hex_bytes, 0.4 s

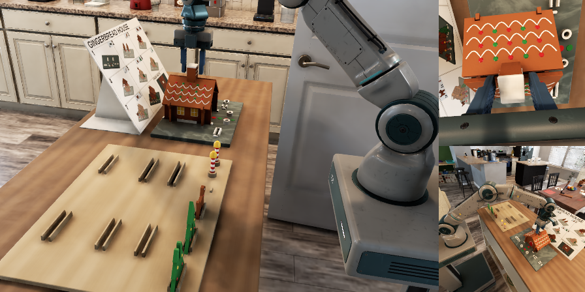R -63 343 1146, 0 100 1, 99 0 -17, 44. Base. Camera 513, 3 47 88, 100 -6 0

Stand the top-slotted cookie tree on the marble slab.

79481367F800800800991800800800
